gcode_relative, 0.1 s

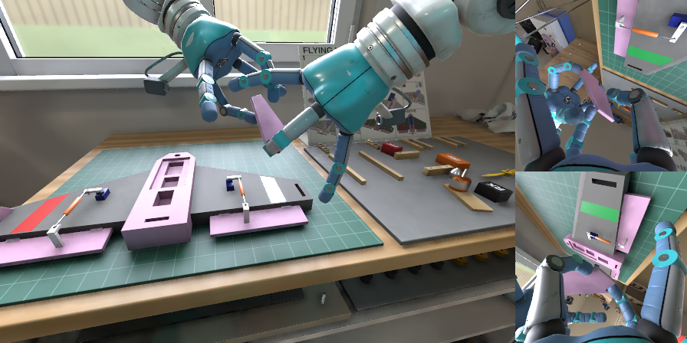R 426 -10 137, 29 64 -71, -91 42 0, 33, tips 0 -23 111, 88 0 114, 0 23 111, -88 0 115. L 468 13 175, -31 -68 -66, 28 60 -75, 27, tips 0 20 123, 96 0 108, 0 -20 124, -93 0 111. Base. Head 2 28. Camera 169 4 232, 89 4 -46, 4 -100 0

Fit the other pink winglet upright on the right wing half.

T1 G91 G1 X0.0 Y0.0 Z0.0 A0.0 B0.0 C0.0 S29.4
T2 G91 G1 X0.0 Y0.0 Z0.0 A0.0 B0.0 C0.0 S17.3
T2 M100 (thumb) 0.0 -2.5 0.0
T2 M100 (middle) 0.0 3.1 0.0
